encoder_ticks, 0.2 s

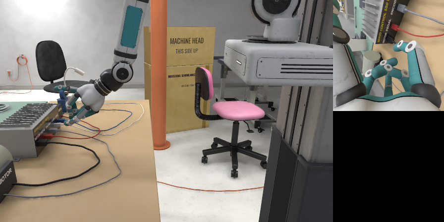R joints 11 55 111 -25 -37 -136, 692 -59 140, 76 11 -64, -59 51 -62, 98, tips 0 -119 127, 29 -10 147, -13 -17 93, -18 24 147, 12 4 124. Torso joints 863. Camera 310 774 452, 5 -95 -32, -100 -5 1
2175,2668,3312,1764,1628,499,98,0,-119,127,29,-10,147,-13,-17,93,-18,24,147,12,4,124,863

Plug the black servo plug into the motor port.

2182,2645,3343,1757,1621,499,98,0,-120,127,30,-10,147,-13,-17,93,-18,25,147,13,4,123,863
